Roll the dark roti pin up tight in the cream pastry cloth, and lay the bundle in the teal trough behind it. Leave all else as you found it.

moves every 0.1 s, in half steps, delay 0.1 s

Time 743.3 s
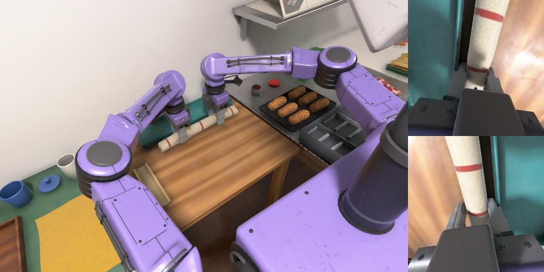C545 R503644416500600500444500583042e584583393 L470644395500600500555500417033e450580314

R499500501500500500460
R497500503500500500490
R497500503500500500490
R499500501500500500490
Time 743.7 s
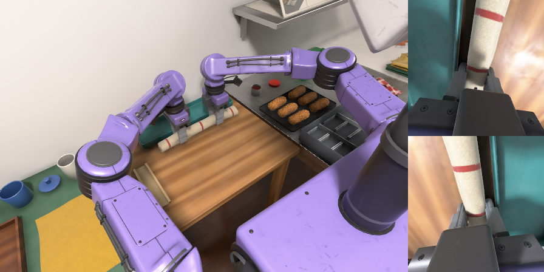C545 R503644417500600500445500583034e583583393 L470644395500600500555500416033e450580314

hold
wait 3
R499470501501500501500 L499470501501500501500
R496442504506500503500 L496442504504500504500
R483422517507500504500 L486424517507498504500
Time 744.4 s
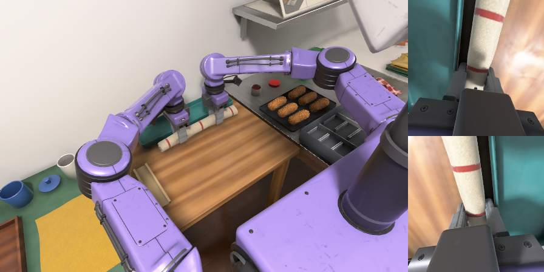C545 R502642417499600501444499583034e583581392 L470642395500600501555501416033e450578314

R472424532509500505500 L474426530509498505500
R456448549509500505500e447496483 L457448550509498505500
R443474565509500505500 L445474566509500505500
R437496575509500505500 L438496574509500505500
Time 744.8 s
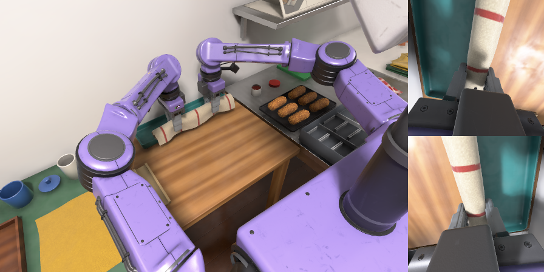C545 R497632423497600505444494583034e577579390 L465632401497600505555506417033e454576316

R438508574509500505500 L439508572509500505500
R453508552 L454508553
hold
R489502512
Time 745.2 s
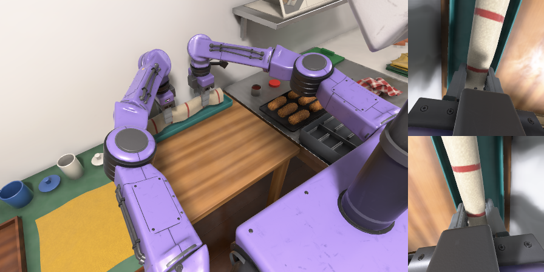C545 R489633432495600508444490582034e564583384 L457633411495600508555509417033e461580322

hold
L501500501
hold
hold
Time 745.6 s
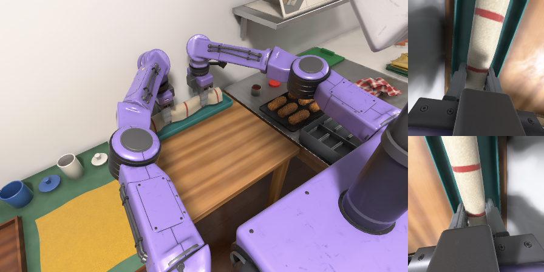C545 R489633433494599509444490582034e563583384 L456633411494599509555510417033e462580322

R501522499 L503522500e494516500
R503542497 L504542498
R503554497 L504554498500498500500
R503550497 L504552498
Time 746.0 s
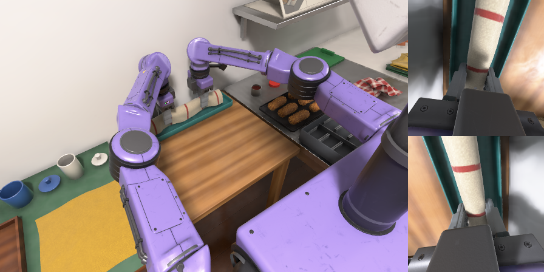C545 R489638433494599509444490582034e564585385 L457638411494599508555510417033e461583322

R504538493 L506538494
R507526487 L508526489
R505514489 L507514490
hold
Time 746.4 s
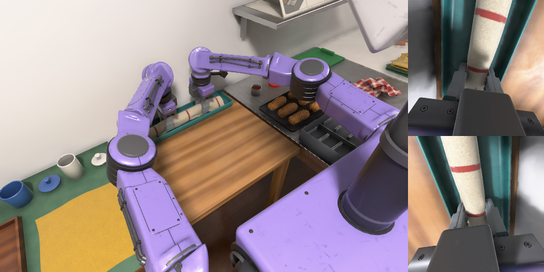C545 R490643431494599509444490582034e567586386 L458643410494599509555510417033e459584321

L503502497
hold
hold
hold
R499500499499502501510 L501500499500500500510
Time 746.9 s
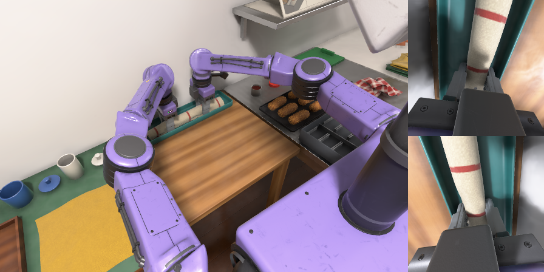C545 R490643431494599509444490582034e567586387 L458643409494599509555510417033e458584321

R499500499499502501508 L500500500500500500509
hold
R501500501500500500500
R503480500 L501480499
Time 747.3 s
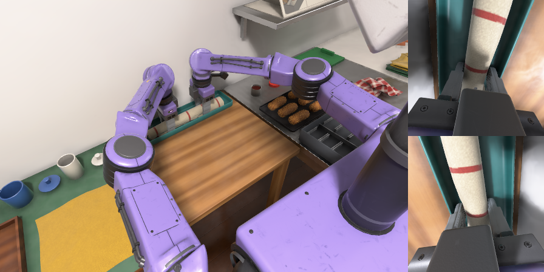C545 R490643431494599508445490583042e567586387 L458643410494599509555510417042e458584321

R504444498 L503444497
R510410493e514464500 L504410487
R522394483 L506392473
R540398472 L510398452e464442457
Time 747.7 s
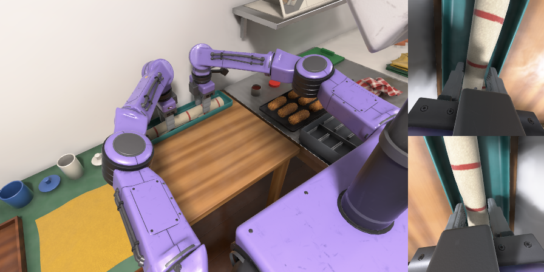C545 R491635431494599508445490583042e569582387 L458635409494599509555510417042e458579319

R560412460 L514412430e446442438
R578430450 L518432409e433446422
R589446439 L520446395e432448410
R596458434 L523458386e436454405
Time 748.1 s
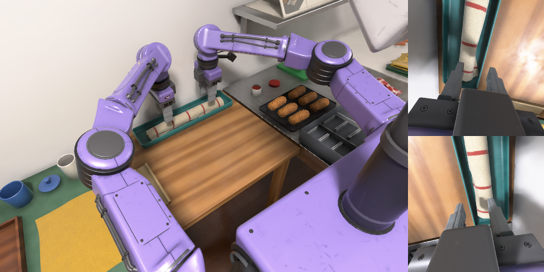C545 R499622425494599509445489583042e583574390 L460622399494599509555511417042e449570309

R600468433 L521468382e441462405
R585478443 L519478399e454472420
R559488462 L513488432
L508494466
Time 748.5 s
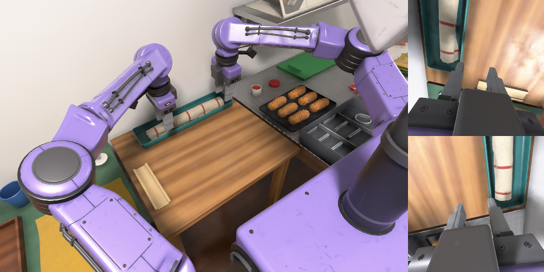C545 R514616415493599509445488582042e600570391 L463617382494599510555511418042e441565296

hold
hold
R500502500
hold
